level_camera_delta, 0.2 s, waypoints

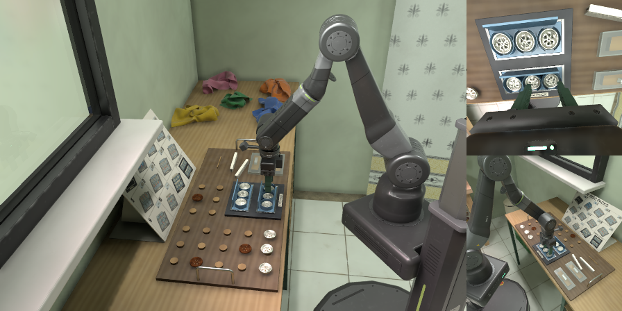R 84 868 1179, 0 100 0, 17 0 99, 52. Base. Camera 938, -3 53 84, 100 5 0

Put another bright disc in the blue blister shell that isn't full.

R497495457500500500500 B500500500
